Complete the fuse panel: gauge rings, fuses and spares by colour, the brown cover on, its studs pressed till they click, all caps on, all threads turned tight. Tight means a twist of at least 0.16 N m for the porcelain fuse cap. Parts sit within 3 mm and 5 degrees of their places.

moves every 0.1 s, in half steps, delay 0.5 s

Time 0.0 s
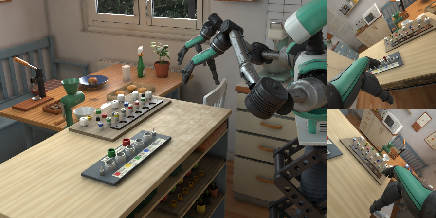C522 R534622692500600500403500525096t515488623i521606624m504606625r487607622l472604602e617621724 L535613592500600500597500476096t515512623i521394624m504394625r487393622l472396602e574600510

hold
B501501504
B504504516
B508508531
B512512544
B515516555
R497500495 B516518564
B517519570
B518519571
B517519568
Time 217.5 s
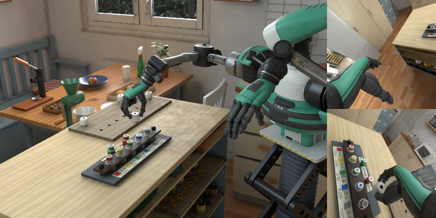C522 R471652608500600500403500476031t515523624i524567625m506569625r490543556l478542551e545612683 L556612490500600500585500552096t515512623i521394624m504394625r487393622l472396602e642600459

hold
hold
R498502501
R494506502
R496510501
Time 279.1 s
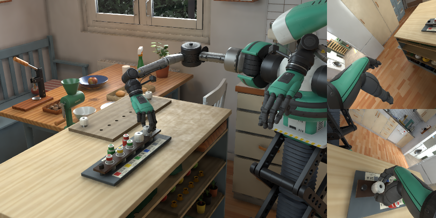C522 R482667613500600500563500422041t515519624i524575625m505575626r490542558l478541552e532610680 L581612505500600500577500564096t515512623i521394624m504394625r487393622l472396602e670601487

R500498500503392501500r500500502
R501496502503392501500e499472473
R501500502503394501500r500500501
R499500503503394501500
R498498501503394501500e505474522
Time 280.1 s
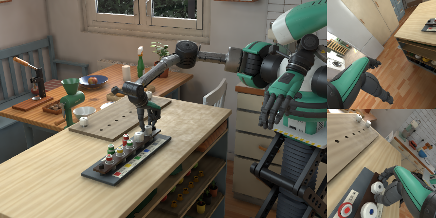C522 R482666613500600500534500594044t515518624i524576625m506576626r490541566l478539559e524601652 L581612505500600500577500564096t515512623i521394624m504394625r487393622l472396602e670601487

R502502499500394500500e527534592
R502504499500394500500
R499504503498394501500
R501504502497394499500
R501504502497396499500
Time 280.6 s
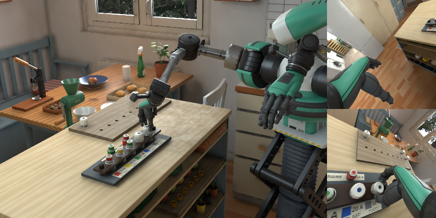C522 R482666613500600500447500584044t515518624i524576625m506576626r490541566l478539559e527598665 L581613505500600500577500564096t515512623i521394624m504394625r487393622l472396602e670601487

R499504503498398501500
R499502503498404501500
R496500502498438501500
R496500502497478499500
R498502501497496499500
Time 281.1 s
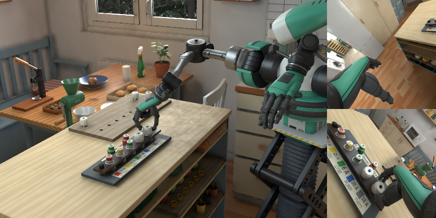C522 R482667613501600501400501500044t515518624i524576625m506576626r490541566l478539559e538608689 L581612505500600500577500564096t515512623i521394624m504394625r487393622l472396602e670601487

R500500500
Rt500502500i500497500m500497499
R501502502t500504500i500495500m500494499
R501506502t500504500i500495500m500495500
R500506500t500504500i500495500m500496500
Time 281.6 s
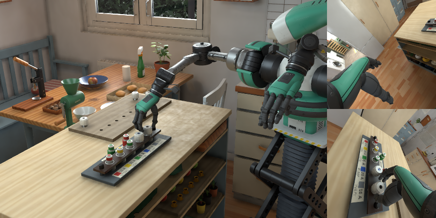C522 R482667613499600500416500445044t515518624i524576625m506576626r490541566l478539559e546614699 L581612505500600500577500564096t515512623i521394624m504394625r487393622l472396602e670601487

R500504500500504500500t500504500i500495500m500496500
R500502500501536497500t500499500i500495500m500501500
R502502499501576497500t500502500i499498500m500499500
R502502499500596500500t502511498i499495498m500494498r500500498l500500499
R501502502501604502500t502520495i498490497m500490497r500500497l501500497
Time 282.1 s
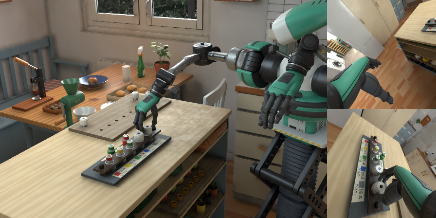C522 R482668613499600500416499445035t515521624i524571625m506571625r490541566l478539559e547614699 L581612505500600500577500564096t515512623i521394624m504394625r487393622l472396602e670601487

R499502503503606501500t502522494i498488497m499488496e440460419
R498500501502608499500i498487497m499488496r500500497l501501497
R499500503502608499500t501521494r500500497e450466404
R501500502503606501500l500500498
R501500502503606501500t501522494r500500497l500500498
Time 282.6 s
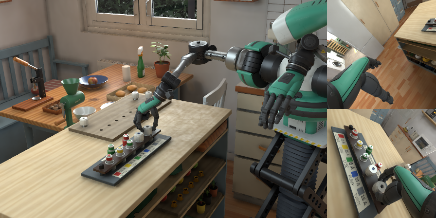C522 R482669613500600499400500499032t515523624i524569625m506571625r490541565l478540559e542611694 L581613505500600500577500564096t515512623i521394624m504394625r487393622l472396602e670601487

R501500502500606500500
R501500502500606500500r500501497l500501498e483506432
R501500502500606500500e487502434
R501500502500606500500e491504446
R501500502500606500500t501522494r499501499l500501498
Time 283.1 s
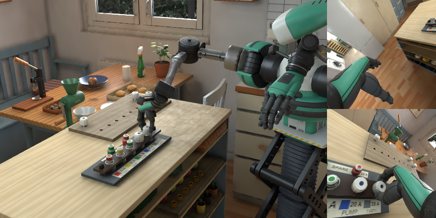C522 R482669613500600500446500584030t515524624i524568625m506569625r490540561l479540555e528603671 L581613505500600500577500564096t515512623i521394624m504394625r487393622l472396602e670601487

R503500501500606500500
R502500499500604500500
R502500499500604500500r500501499e497514499
R502500499501606502500
R500500500499606503500
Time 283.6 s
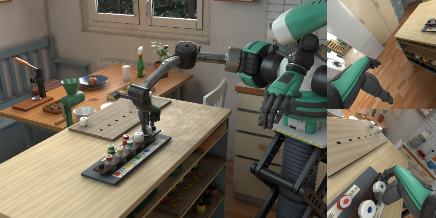C522 R482669613500600500543500590030t515523624i524568625m506569625r490541557l479541552e524604652 L581613505500600500577500564096t515512623i521394624m504394625r487393622l472396602e670601487

R500500500498606501500
R500502500498606501500
R499502498498606501500
R499502498498606501500
R497502499498606501500
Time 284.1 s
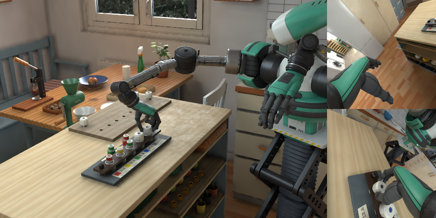C522 R482669613500600501599500512030t515524624i524568625m506569625r490543556l478542550e523608651 L581612505500600500577500564096t515512623i521394624m504394625r487393622l472396602e669601487

R497502499498606501500
R497502499499606503500
R496500497499576503500
R496500497498532501500t508522494i497489497m500488496
hold
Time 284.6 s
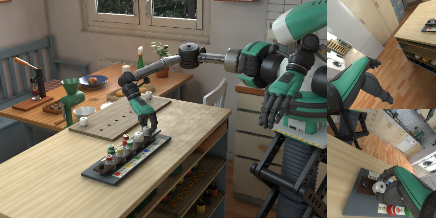C522 R482669613500600500556500417030t513524624i525568625m506569625r490543556l478542550e531610679 L581612505500600500577500564096t515512623i521394624m504394625r487393622l472396602e669601487

Rt511523494
Rt510521495i497491498m499489497
Rt505509499i499496499m499495499
R496502500t499500500i501500500m500501500
Rt499499500i500501500
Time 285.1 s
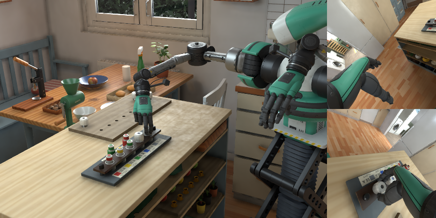C522 R482669613501600500506500400030t508523624i525566625m507570625r490543556l478542550e539612691 L581612505500600500577500564096t515512623i521394624m504394625r487393622l472396602e670601487

R500504500t499499500i500501500m500502500
Rt500498500i499502500m500503500
Rt500497500i500503500m500504500
R501494502t504491500i499512500m500509500r500500503l500498504
R501484502t505491500i499512500m500509500r500499504l500499503
R500474500t505494500r500498507l501498505
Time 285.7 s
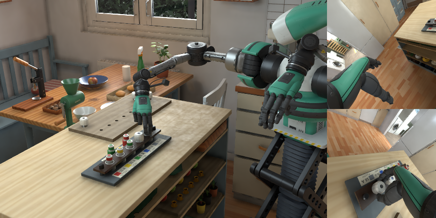C522 R482669613500600499505499400034t508521624i526569626m507571625r490543556l478542550e539612691 L581612505500600500577500564096t515512623i521394624m504394625r487393622l472396602e669601487

R500470500r500499504l500499503
R500476500500468500500t502499500r500501503
R500486500502422499500r500500502l500500502e459484442
R497494499502396499500r500500502e446480413
R496496497500390500500l501500502
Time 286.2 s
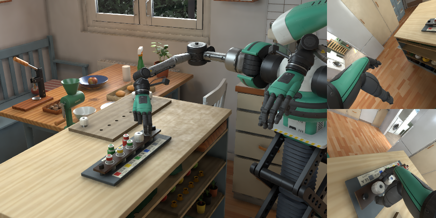C522 R482667613500600500505500400054t512512624i524581626m507581625r490542559l478541553e540612692 L581612505500600500577500564096t515512623i521394624m504394625r487393622l472396602e669601487

R499498498499390498500r500499501
R502496499501390497500r500499501l500500502
R502494499502390499500r500499501
R502494499502390499500l500500501e484488413
R498492508502414499500e492476440
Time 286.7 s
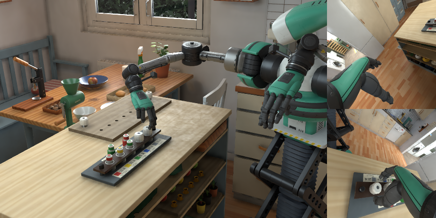C522 R482663613499600500559500420056t514511624i524582626m507583625r490541564l478539558e532609681 L581613505500600500577500564096t515512623i521394624m504394625r487393622l472396602e670601487

R490486519503450501500e500468470
R482484537503468501500e505460484
R476484552502468499500e504462486
R469486565500464500500e505468493 Le499500498
R465490574500462500500e506474499
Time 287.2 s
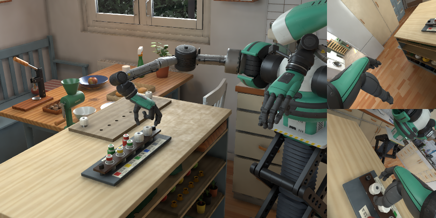C522 R482662613500600499600500508056t515511624i524582626m507583625r490540566l478539560e524607656 L581612505500600500577500564096t515512623i521394624m504394625r487393622l472396602e669601487

R463490577502462499500
R462492580503462501500
R462496580503464501500
R461498578501464502500e499512528
R462500580500462500500e500520537
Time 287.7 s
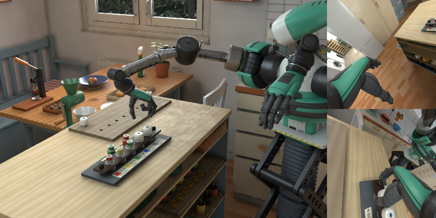C522 R475658626500600499591500541056t515511624i524582626m507583625r490540566l478539560e525598651 L581613505500600500577500564096t515512623i521394624m504394625r487393622l472396602e669601487

R460500581500462500500e501518536
R460500581503462501500e503516530 Le500498500
R462502580503462501500
R461504578501464502500
R459504579501464502500
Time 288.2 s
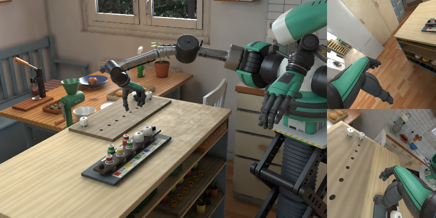C522 R465657647500600499571500570056t515511624i524582626m507583625r490540566l478539560e525597655 L581613505500600500577500564096t515512623i521394624m504394625r487393622l472396602e670601487

R462506580501462502500
R462506580501462502500
R459508579501462502500
R459512579501462502500
R461514578501462502500e504532520
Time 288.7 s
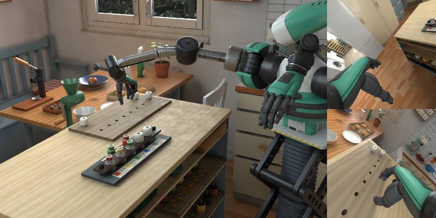C522 R454657669501600499543500590056t515511624i524582626m507583625r490540566l478539560e526601663 L581612505500600500577500564096t515512623i521394624m504394625r487393622l472396602e670601487

R461518578501464502500e503534510
R467522573499464503500e501522506
R470520557499462503500e507518512
R480520543502468504500
R488524527502474504500
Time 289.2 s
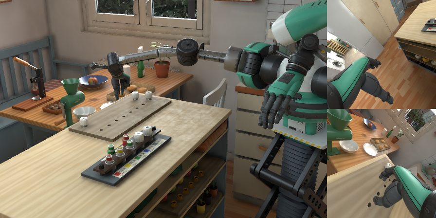C522 R444659691501600500508500600056t515511624i524582626m507583625r490540566l478539560e527604667 L581612505500600500577500564096t515512623i521394624m504394625r487393622l472396602e670601487

R491516512499484503500
hold
hold
hold
hold
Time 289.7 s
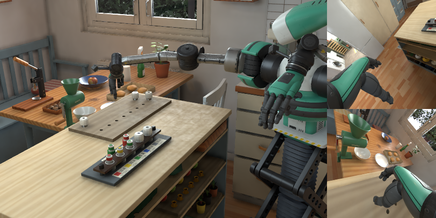C522 R437665706501600500476500597056t515511624i524582626m507583625r490540566l478539560e528610670 L581613505500600500577500564096t515512623i521394624m504394625r487393622l472396602e670600487

B499502493
B498508477
B497513461
B496516453
R503496498500498500500 B496515456
B497511467
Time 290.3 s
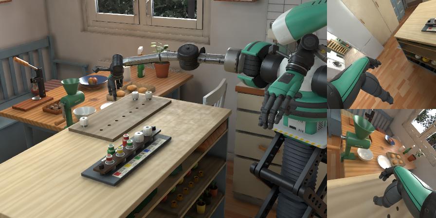C522 R436666707500600500471500596056t515511624i524582626m507583625r490540566l478539560e529611674 L581612505500600500577500564096t515512623i521394624m504394625r487393622l472396602e669600487

B499505484
hold
hold
hold
R503496500
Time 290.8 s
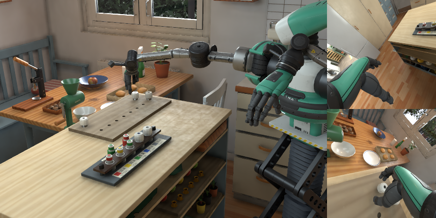C522 R457666729500600500484500599056t515511624i524582626m507583625r490540566l478539560e544611683 L573612510500600500585500553096t515512623i521394624m504394625r487393622l472396602e659600480

R503496500
hold
hold
E502500
E519499
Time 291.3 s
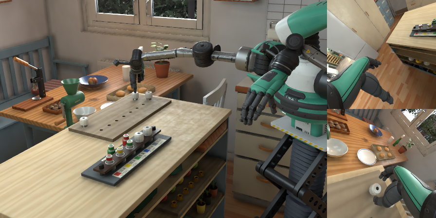C522 R460667734500600500487500599056t515511624i524582626m507583625r490540566l478539560e547611685 L570613511500600500586500550096t515512623i521394624m504394625r487393622l472396602e656600479

E548497
E577495
E594494
E591495
E567496
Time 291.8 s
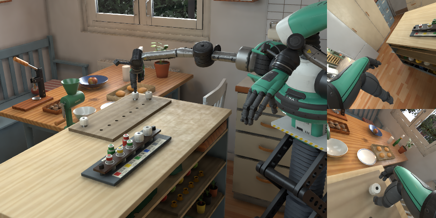C522 R461667734500600500486500599056t515511624i524582626m507583625r490540566l478539560e547611685 L571612511500600500586500551096t515512623i521394624m504394625r487393622l472396602e656600479

hold
hold
hold
hold
hold
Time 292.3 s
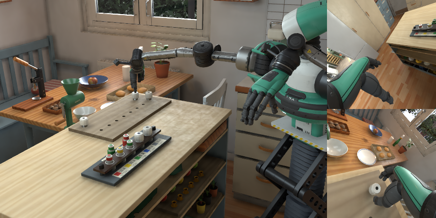C522 R461666734500600500486500599056t515511624i524582626m507583625r490540566l478539560e547611685 L571612511500600500586500551096t515512623i521394624m504394625r487393622l472396602e656600479

hold
R500502500t500501500m499499500
R500518500t500505500i500495500m499495500
R502532500m500495500
R500532500t500505501i500495500m500495500
R500524500t500504500i500494500m500495500
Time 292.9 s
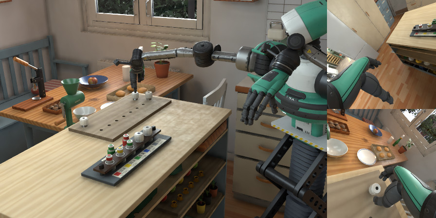C522 R461666734500600500486500599056t515511624i524582626m507583625r490540566l478539560e547611685 L571612511500600500586500551096t515512623i521394624m504394625r487393622l472396602e656600479

R500512498t500504500i500494500m500495500
Rt500504500i500494500m500495500
Rt500504500i500494500m500495500
Rt500504500i500493500m500495500
Rt500505500i500493500m500495500
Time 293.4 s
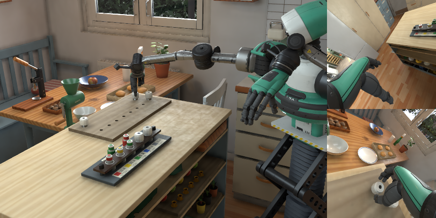C522 R461673734500600500486500599046t515516625i524577626m506577625r490540566l478539560e546613684 L571612511500600500586500551096t515512623i521394624m504394625r487393622l472396602e656600479

Rt500503499i499498499m500498499
Rt501510498i499496498m500496498r500500498l501500498
R502490500500498500500t502517496i498493497m500494497r500500497
R502478498500494500500t502518496i499492498m500493498r500500497l501500497
R505464491500482500500t502518496i499491498m500492498r500500497
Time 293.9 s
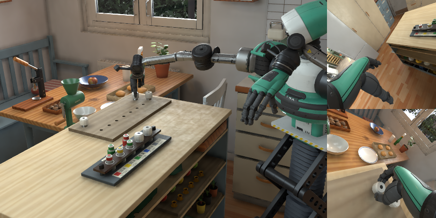C522 R461674733500600500486500599033t515521625i524568626m506570626r490540566l478539560e546614684 L571612511500600500586500551096t515512623i521394624m504394625r487393622l472396602e656600479

R508456476500470500500r500500497l500500498
R515452455500464500500t501517496r500500497l500500498
R520452436500462500500r500500497l500500498
R524456423498462500500
R525464417498462498500m499492497r500501497l500501498
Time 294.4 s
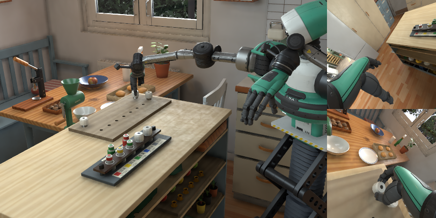C522 R461669732500600500480500598031t515523624i524567625m506569625r490540562l479539557e550611689 L571613511500600500586500551096t515512623i521394624m504394625r487393622l472396602e656600479

R527472413500462498500
R527478413498462498500
R527484413498462498500r499501499l500501498
R528486410498462498500
R528490410498462498500
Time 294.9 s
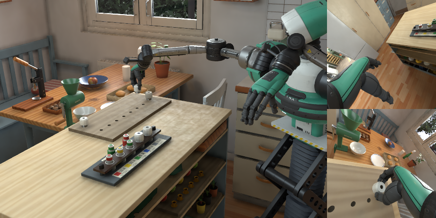C522 R466658718499600500451499587031t515522624i524567625m507569625r490540559l479540554e563611703 L571612511500600500586500551096t515512623i521394624m504394625r487393622l472396602e656600479

R528492410500462498500r500502499
R528494410500462498500e511510502
R528494410498462498500e504510501
R528496410498462498500
R528500410498462498500
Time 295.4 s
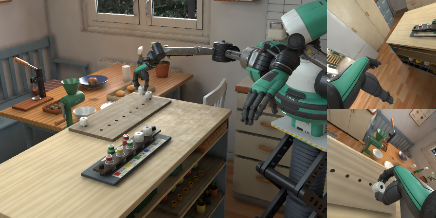C522 R473653694499600500423499564031t515522624i524567625m506569625r490541557l478541551e571615709 L571612511500600500586500551096t515512623i521394624m504394625r487393622l472396602e656600479

R528502410498462498500
R529504412500462498500
R529506412500462498500
R527510417498462500500
R521512430498462500500
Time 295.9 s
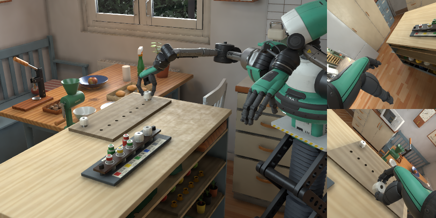C522 R482651667500600500404500530031t515522624i524567625m506569625r490543556l478541551e573616710 L571612511500600500586500551096t515512623i521394624m504394625r487393622l472396602e656600479

R517514445498464498500
R511514466498472498500
R506516485498482500500
R503510495
R502502500500498500500
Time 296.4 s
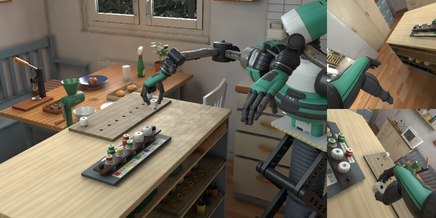C522 R488653646500600501400500497031t515522624i524567625m506569625r490543556l478541551e571615709 L571612511500600500586500551096t515512623i521394624m504394625r487393622l472396602e656600479

hold
hold
hold
B503501501
B508504503
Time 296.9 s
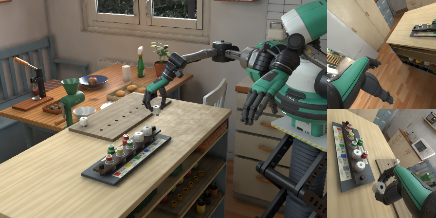C522 R490657639500600500402500479031t515522624i524567625m506569625r490543556l478541551e571615709 L571612511500600500586500551096t515512623i521394624m504394625r487393622l472396602e656600479

B514506505
B519508507
B524510510
B529513511
B533514513
B536515514
B539517515
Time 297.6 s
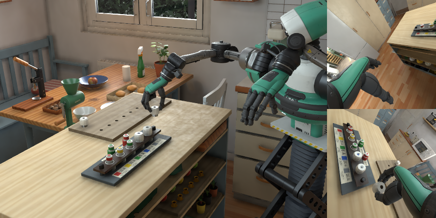C522 R488656634500600500402500478031t515522624i524567625m506569625r490543556l478541551e565614703 L570612507499600500586501552096t515512623i521394624m504394625r487393622l472396602e654600474

B540518515
B541518516
B541518516
B540517516
R500500500 B538516515
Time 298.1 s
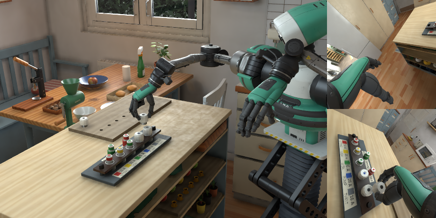C522 R476656614500600500404500474031t515522624i524567625m506569625r490543556l478541551e553614688 L564612490500600500583500555096t515512623i521394624m504394625r487393622l472396602e650600462

B536515514
B533514513
B529513511
B524511509
B519508507
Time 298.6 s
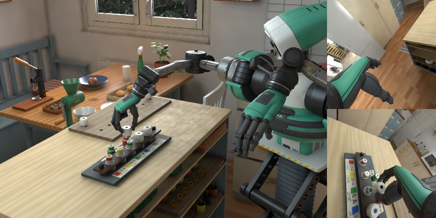C522 R462656584500600500405500468031t515522624i524567625m506569625r490543556l478541551e534614662 L556613465500600500580500560096t515512623i521394624m504394625r487393622l472396602e645600443

B514505506
B508503503
hold
hold
hold
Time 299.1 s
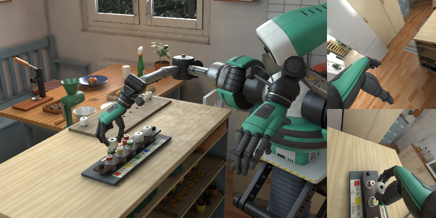C522 R452657560500600500407500464031t515522624i524567625m506569625r490543556l478541551e520614642 L552613446500600500577500564096t515512623i521394624m504394625r487393622l472396602e641600428

hold
hold
hold
hold
hold
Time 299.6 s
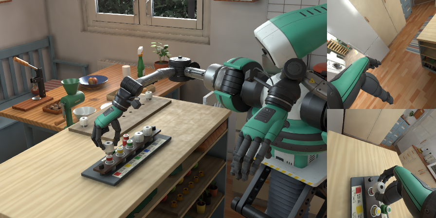C522 R450657555500600500407500463031t515522624i524567625m506569625r490543556l478541551e517614637 L551612442500600500577500564096t515512623i521394624m504394625r487393622l472396602e640600425

R500500506
R498502508
R498506506
R500508502
R500506500
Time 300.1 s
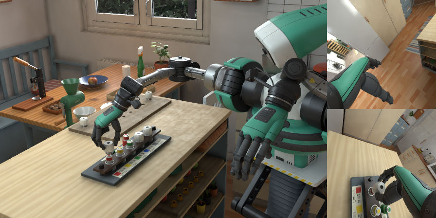C522 R450657555500600500407500463031t515522624i524567625m506569625r490543556l478541551e517614637 L551613442500600500577500564096t515512623i521394624m504394625r487393622l472396602e640600425

hold
R500500500
hold
hold
hold
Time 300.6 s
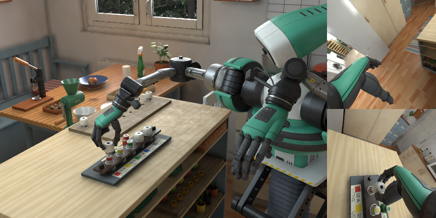C522 R450658556500600500407500463031t515522624i524567625m506569625r490543556l478541551e518615638 L551612442500600500577500564096t515512623i521394624m504394625r487393622l472396602e640600425

hold
R500498498
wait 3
R500506502t500517496
R500512502
R500518502
R500522502
R500524500
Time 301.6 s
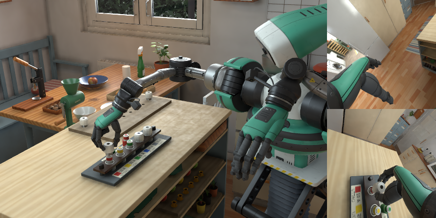C522 R449658556500600500407500463031t515522624i524567625m506569625r490543556l478541551e518615638 L551612442500600500577500564096t515512623i521394624m504394625r487393622l472396602e640600425

R500524500
R502520500
R502514498
R502508498
hold
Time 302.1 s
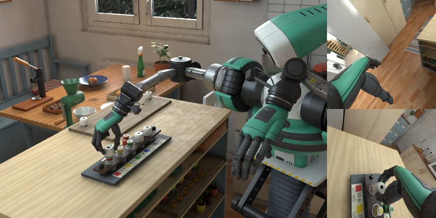C522 R449664556500600500407500463031t514522624i524567625m506569625r490543556l478541551e518615638 L551612442500600500577500564096t515512623i521394624m504394625r487393622l472396602e640600425

R500502502
hold
R500502502500502500500
R500502502500514500500t502517496
R500502502500528500500
R500502502500534500500
